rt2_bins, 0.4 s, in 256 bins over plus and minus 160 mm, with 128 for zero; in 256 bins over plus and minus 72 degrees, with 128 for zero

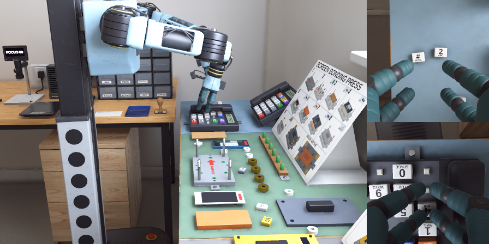R 369 81 61, -31 4 -95, 13 99 0, 3, tips 19 -10 131, 19 9 131, -19 10 131, -19 -9 131. L 460 299 110, 30 -4 -95, -13 -99 0, 30, tips 19 23 131, 19 -23 131, -19 -24 131, -19 23 131. Base. Camera 110 -1344 501, 12 94 -33, 99 -13 -2

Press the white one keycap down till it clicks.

0 141 126 121 128 128 128 248 128 128 128 128 128 128 128 128 128 128 128 128 128 128 128 128 128 128 185 128 128 128 128 128 128 128 128 128 128 128 128 128 128 128
